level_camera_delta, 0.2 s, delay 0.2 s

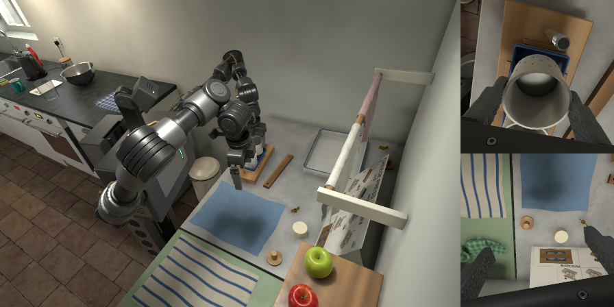R -50 630 618, 0 100 0, 29 0 96, 110. L -3 913 1092, 0 100 0, 89 0 -46, 71. Base. Camera 1026, -10 66 75, 99 14 0

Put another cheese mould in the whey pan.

R500500500 L499515500500500500498 B500500500
